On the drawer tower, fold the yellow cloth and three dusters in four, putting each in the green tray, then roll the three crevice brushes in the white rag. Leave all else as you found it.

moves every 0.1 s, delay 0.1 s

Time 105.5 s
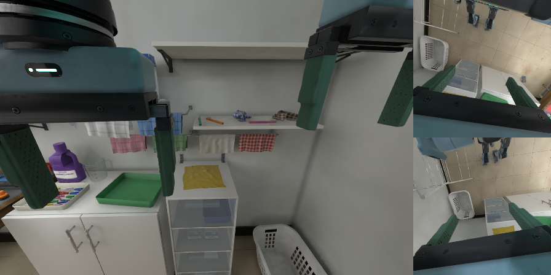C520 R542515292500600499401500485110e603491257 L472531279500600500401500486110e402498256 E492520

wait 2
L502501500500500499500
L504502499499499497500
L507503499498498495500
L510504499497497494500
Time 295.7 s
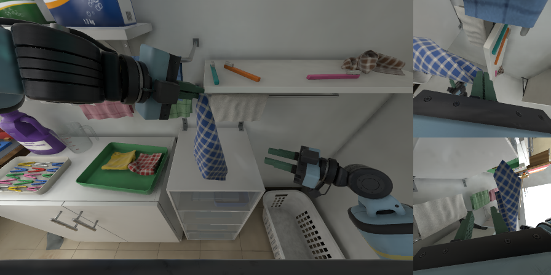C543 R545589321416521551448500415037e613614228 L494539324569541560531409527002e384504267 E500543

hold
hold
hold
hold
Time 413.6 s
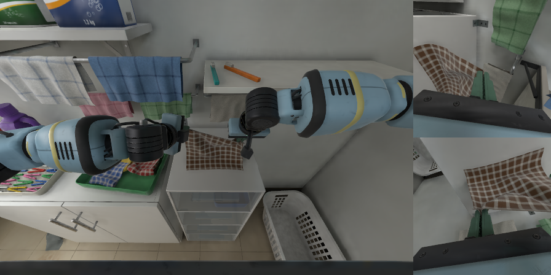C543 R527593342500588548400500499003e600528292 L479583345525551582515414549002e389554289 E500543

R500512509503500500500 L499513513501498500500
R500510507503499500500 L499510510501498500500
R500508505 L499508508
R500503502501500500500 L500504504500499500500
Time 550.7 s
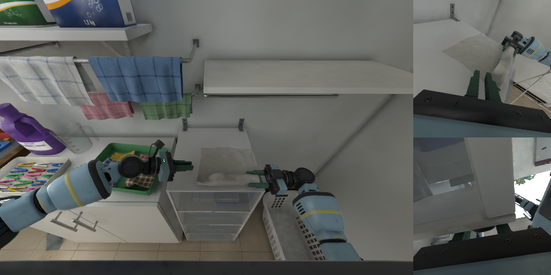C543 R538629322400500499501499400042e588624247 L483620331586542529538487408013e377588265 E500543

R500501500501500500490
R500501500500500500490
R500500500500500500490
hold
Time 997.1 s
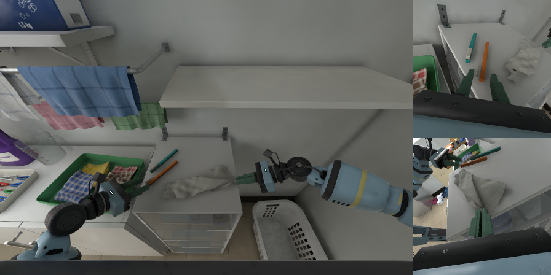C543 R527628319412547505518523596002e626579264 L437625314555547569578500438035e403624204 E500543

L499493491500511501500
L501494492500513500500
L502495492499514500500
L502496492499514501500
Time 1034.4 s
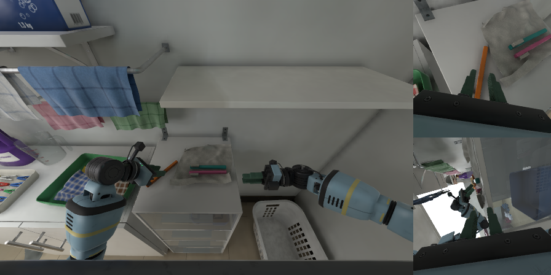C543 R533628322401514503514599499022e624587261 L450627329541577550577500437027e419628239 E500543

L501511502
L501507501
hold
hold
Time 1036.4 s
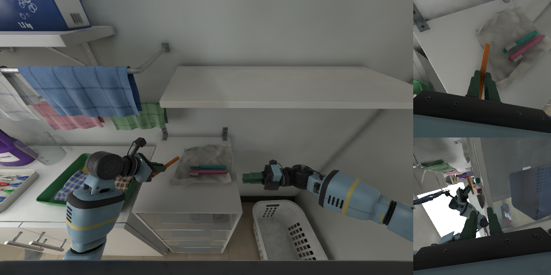C543 R533628322401514503514599499022e624587261 L453622331547575546570500429011e417627244 E500543

L524495509500514500500
L526496510500514500500
L528497511500514500500
L528497511500513500500
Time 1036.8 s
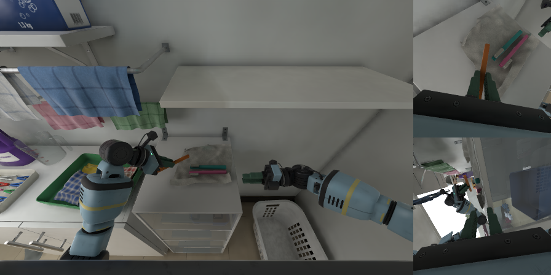C543 R533628322401514503514599499022e624587261 L462620335555575536554500416011e419623254 E500543

L527498509500513500500
L527499508500514499500
L528501507501513499500
L530502507501513500500
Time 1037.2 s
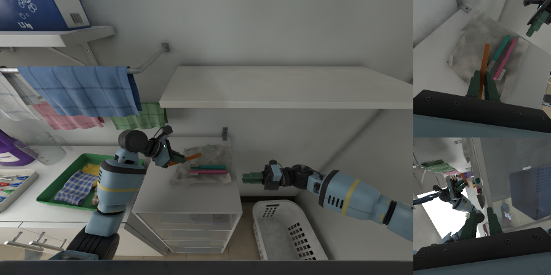C543 R533628322401514503514599499022e624587261 L474620339562575523536500407011e423619264 E500543

L531504507500512500500
L533505507500512500500
L530507506500512500500
L527508505500512500500
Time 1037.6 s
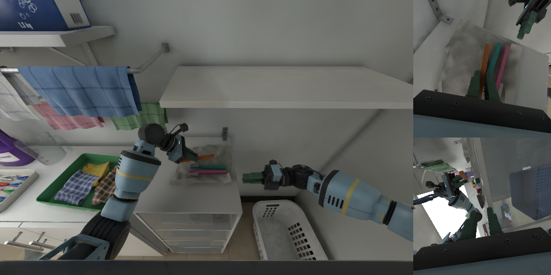C543 R533628322401514503514599499022e624587261 L488621342565575511517500401011e430614271 E500543

L521511503500510500500
L515513501501507500500
L509514499
L505513499500501500500
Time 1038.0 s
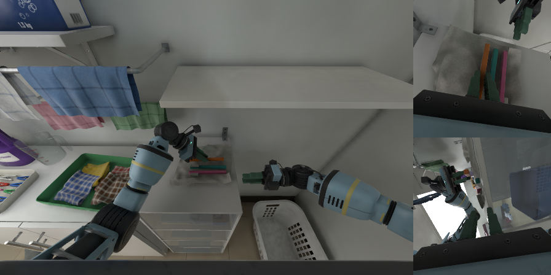C543 R533628322401514503514599499022e624587261 L497626344566575501502500400011e435611276 E500543

L502509500
L501503500
hold
hold
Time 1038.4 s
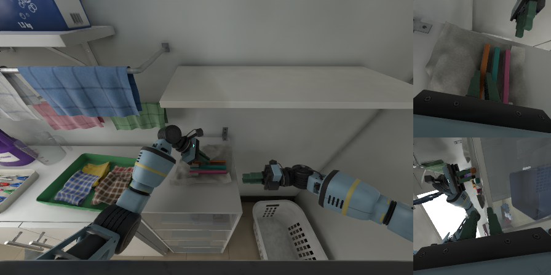C543 R533628322401514503514599499022e624587261 L499630344566575501501500400011e436611275 E500543

L500500500500500500510
L500500500500500500506
hold
hold
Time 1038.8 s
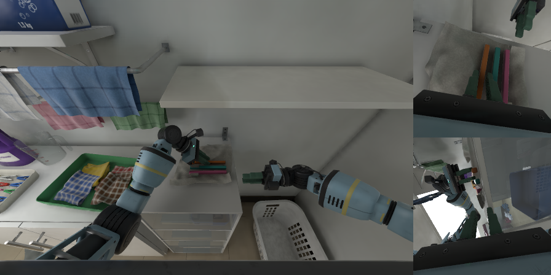C543 R533628322401514503514599499022e624587261 L499630344566575501501500400017e436611275 E500543

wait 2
L499498500
L499496500500500501500
L499493500
L499492500500500501505
L499492500500500502500
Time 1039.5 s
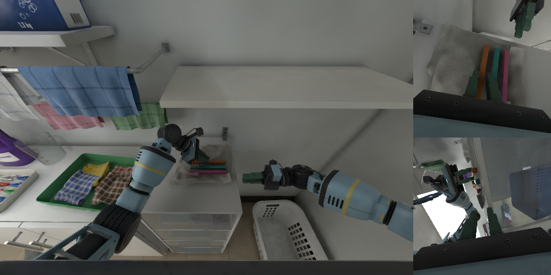C543 R533628322401514503514599499022e624587261 L498628344565576501501500400017e436611275 E500543

L499492499500500502518
L499492497500500502500
L499493494500500502514
L499495492500500502500e495501499
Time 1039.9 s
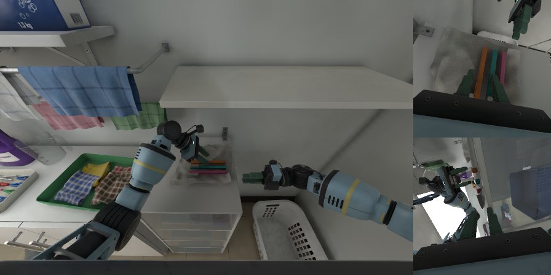C543 R533628322401514503514599499022e624587261 L498625343563577501501500400036e436610276 E500543

L499497490499500502517
L499499490500500502500
L501502490500500502513
L501505492500500503500
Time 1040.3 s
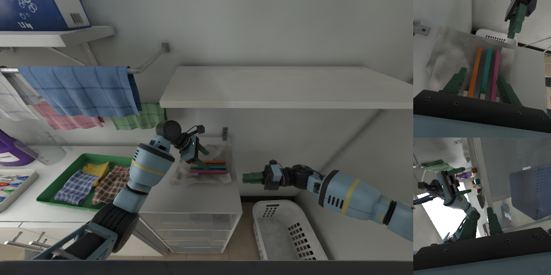C543 R533628322401514503514599499022e624587261 L498623339561579501501500400066e435611275 E500543

L501506496
L501507499
L501509500
L501509500
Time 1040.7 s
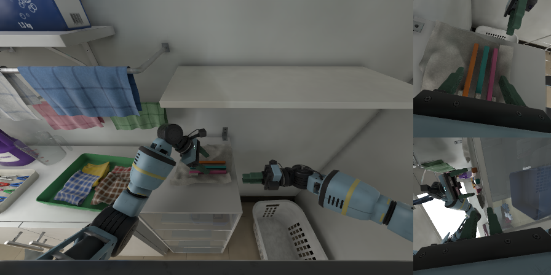C543 R533628322401514503514599499022e624587261 L498625337559581501502500400076e434612274 E500543

L501508500
L501507500
L501505500
hold
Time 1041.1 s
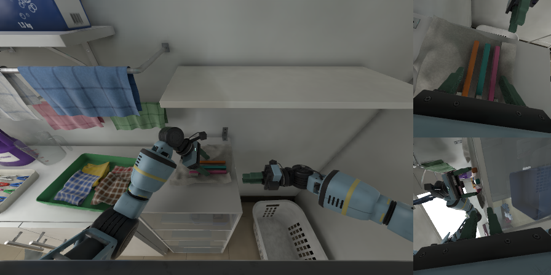C543 R533628322401514503514599499022e624587261 L498629337559581501501500400076e435613273 E500543

L500501500
hold
hold
L500500500500499500492
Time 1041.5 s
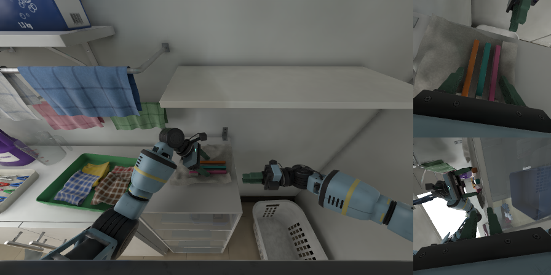C543 R533628322401514503514599499022e624587261 L498630337559581501501500400076e435613273 E500543

hold
hold
L500500500
L500500500500500500493
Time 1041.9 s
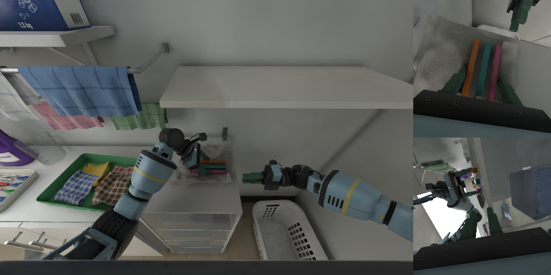C543 R533628322401514503514599499022e624587261 L498630337559581502502500400068e435614272 E500543

hold
L500500500500500500493
hold
L500500500500500500493
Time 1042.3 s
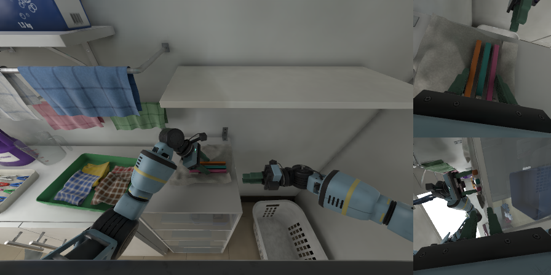C543 R533628322401514503514599499022e624587261 L498630337559581502502500400054e435614272 E500543

hold
L500500500500500500493
hold
L500500500500500500490
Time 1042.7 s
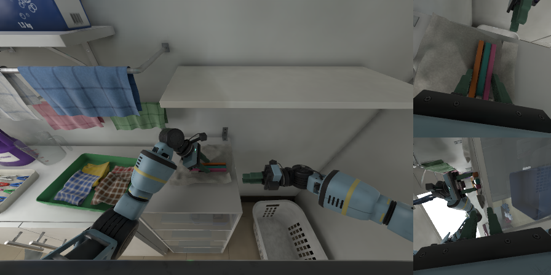C543 R533628322401514503514599499022e624587261 L498630337559581502502500400040e435614272 E500543

hold
hold
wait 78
L500498500500501500500
L500497500500501500490
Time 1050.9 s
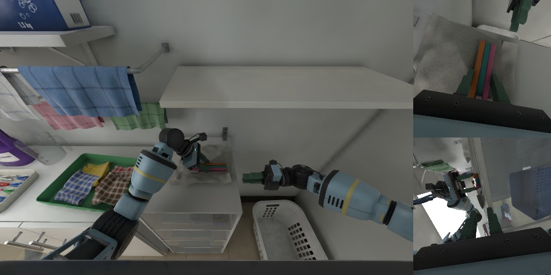C543 R533628322401514503514599499022e624587261 L498630337559581501502500400037e435614272 E500543

L500496500
L499497499
L497498497
L494500496
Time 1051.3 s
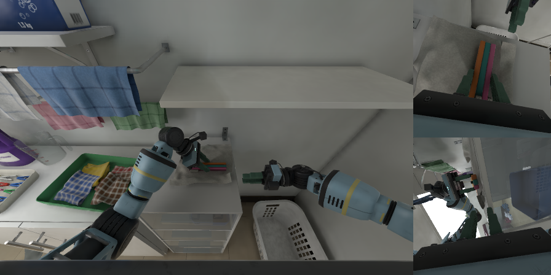C543 R533628322401514503514599499022e624587261 L498628337559581501502500400036e435613273 E500543

L492500495
L491500495
L491500495
L493500495
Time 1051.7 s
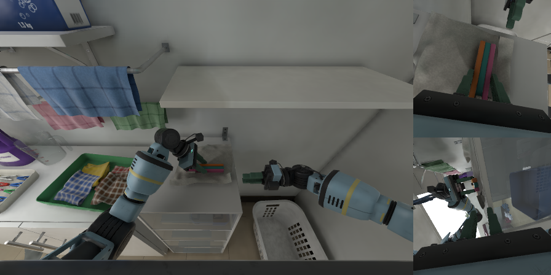C543 R533628322401514503514599499022e624587261 L495628335559581501502500400036e432615271 E500543

L496501496
L498502498
L500503499
L500504500
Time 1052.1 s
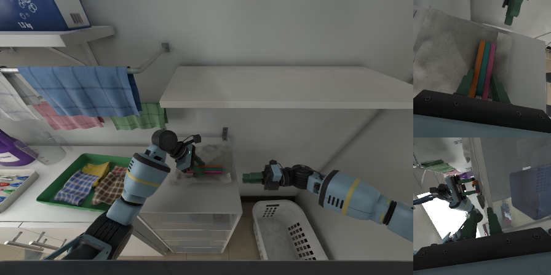C543 R533628322401514503514599499022e624587261 L493629333559581501502500400036e431616270 E500543

hold
hold
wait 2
L500500500500500500510
hold
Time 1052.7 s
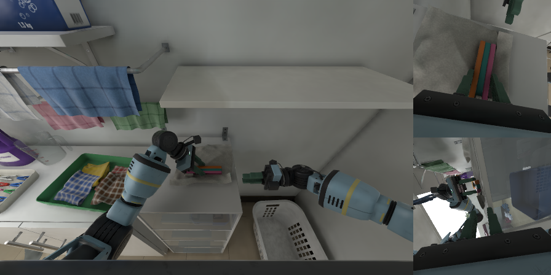C543 R533628322401514503514599499022e624587261 L493630333559581501502500400036e431616269 E500543

hold
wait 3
L500495500
L499490500
L497486500
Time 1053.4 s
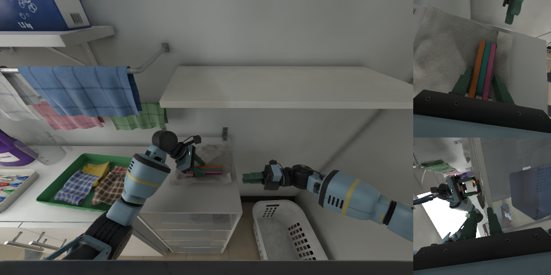C543 R533628322401514503514599499022e624587261 L493629333559581501502500400046e431616269 E500543

L495485499499499500497
L490484497499498499500
L485485496500498498500e483499499
L479487494500497497500e472499497
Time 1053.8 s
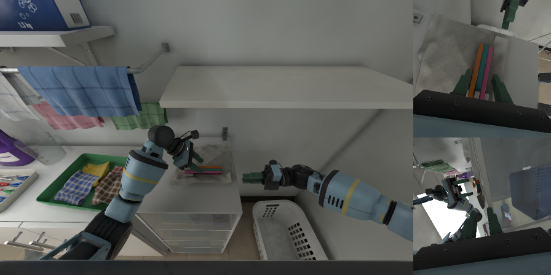C543 R533628322401514503514599499022e624587261 L491623333559581502503500400043e430615271 E500543

L476489493500497497497e469499495
L475492491500497497500e474502491
L476494491500498497500
L477497491500498497500
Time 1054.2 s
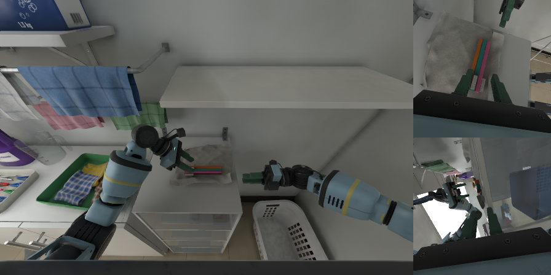C543 R533628322401514503514599499022e624587261 L481618329562578505508500400040e418615268 E500543

L478499493500499497497e479501488
L478501493500500497500e478500488
L478501492500500497500
L478503491500500497500
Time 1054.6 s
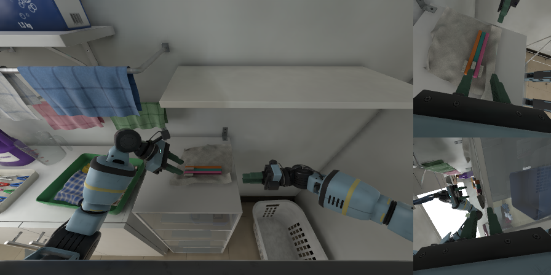C543 R533628322401514503514599499022e624587261 L471617326565575506509500400037e410616263 E500543

L478504492500500497497
L478506493500500497500
L481506493
L484506494500500498500
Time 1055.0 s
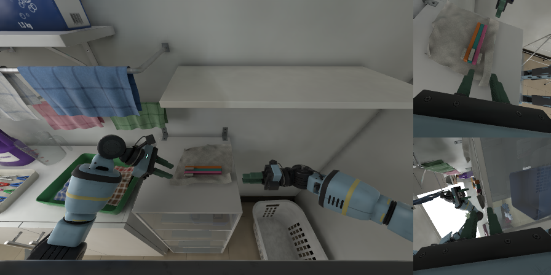C543 R533628322401514503514599499022e624587261 L462619322569572506509500400034e404617256 E500543

L489505495
L494503497
hold
hold
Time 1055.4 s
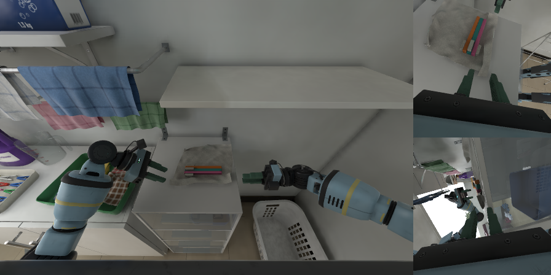C543 R533628322401514503514599499022e624587261 L457621320570571506509500400034e401618251 E500543

R499499501502500501500 L501502501500501502500
R498498503504499501500 L503505501500502504496
R496498505505499501500 L504507501500503506500
R494497506506499502496 L505508501500504508500e496493511
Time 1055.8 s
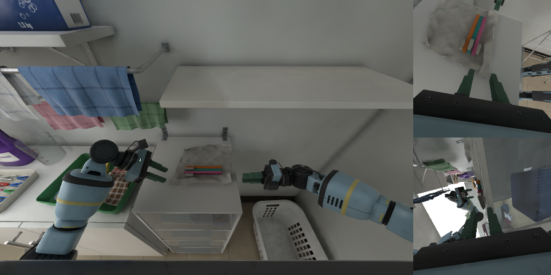C543 R533628322401513503513599502022e624587262 L457622320568573505508500400030e401618253 E500543

R493498506507499502500 L505509501500505509500e495491513
R491498506507499502495 L505509501500505509496e494490512
R490499506505500501500 L504508500e497494507
R490500505 L503508500500500502500
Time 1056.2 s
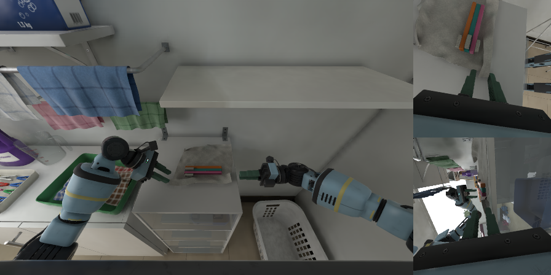C543 R529626325401510502510599512016e621590263 L460625321559581501501500400026e399614257 E500543

R491500504 L502507499
R493500502 L501504500
R496501501 L501502500
hold
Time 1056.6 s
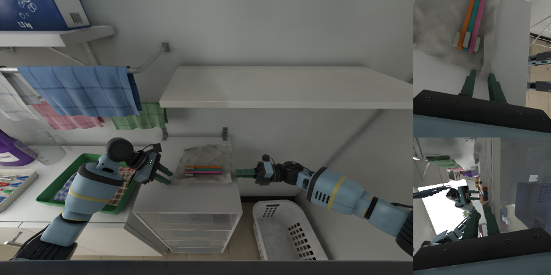C543 R526626326401510503510598514016e619591265 L461628320557582501501500400026e399614257 E500543

hold
hold
R498500500 L500501500
R496500500
R494499500 L500502500
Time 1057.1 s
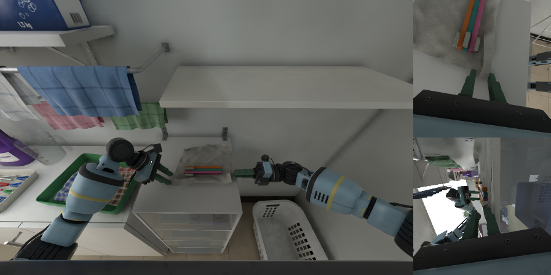C543 R525627327401510503510599514016e618591265 L461628320557582501501500400026e399614257 E500543

R493499500 L500503500
R491500499 L500503500499500500500
R490500499 L499503500
R491500500 L499503500
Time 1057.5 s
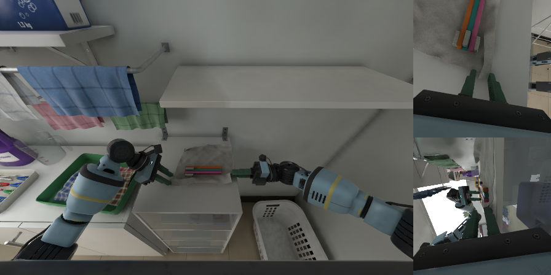C543 R522626326401510503510599514016e617592266 L461629320557582500501500400026e399615257 E500543

R492500500 L500503499
R493500499
R495500499 L500501500
R497500500
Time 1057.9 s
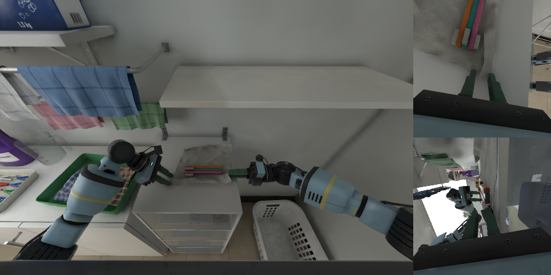C543 R518626326401510503510599514016e616592267 L461630320557582500501499400026e399615256 E500543

hold
hold
hold
R501498498 L502500500
R501496496 L504499500
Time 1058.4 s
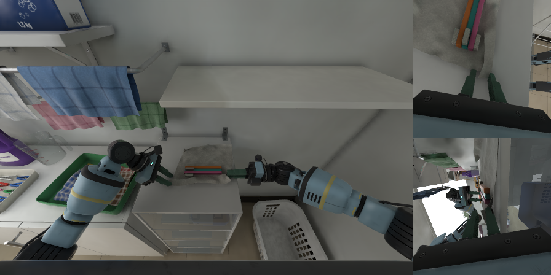C543 R517626326401510503510599514016e615593267 L461630320557582500501499400026e399615256 E500543

hold
hold
R499500500
hold
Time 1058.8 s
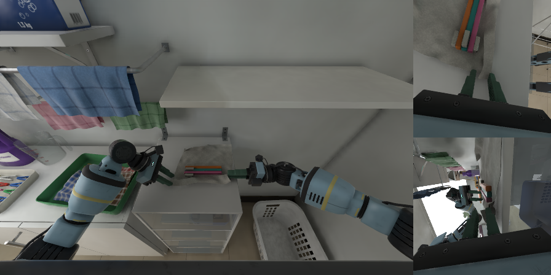C543 R518625325401510503510598514016e616592267 L462630320557582500501499400026e400615257 E500543

hold
hold
L500501500
hold
L500502500
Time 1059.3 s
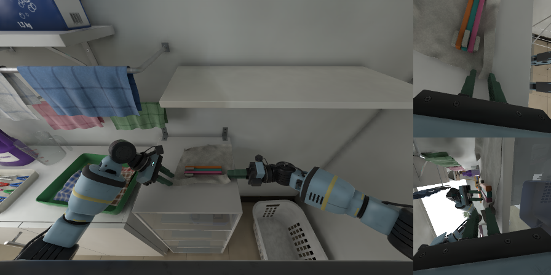C543 R518625325401510503510599514016e616592267 L462630320557582500501499400026e400615256 E500543

L500502500
L500502500
hold
hold
L500502500500500500492
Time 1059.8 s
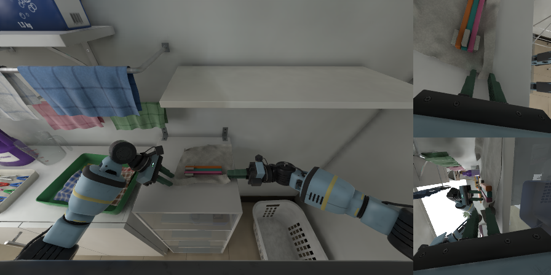C543 R518625325401510503510599514016e616592267 L462631320557582500501500400026e400615256 E500543

L500502499
L500502498500500500493
L500502498
L500502498500500500493
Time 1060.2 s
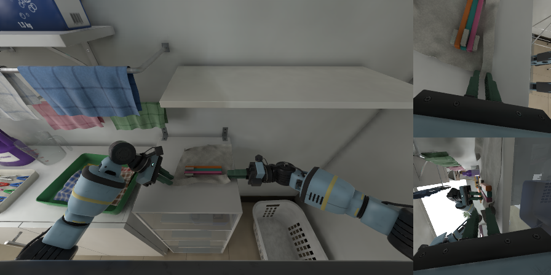C543 R518625325401510503510599514016e616592267 L462631320558582500501500400014e400615256 E500543

L500502497500500500493
L501502498
L501502497499500501495
hold
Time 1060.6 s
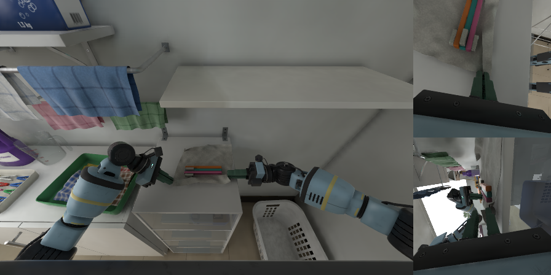C543 R518625325401510503510599514016e616592267 L462631319558582501501500400002e399615255 E500543

hold
hold
hold
hold
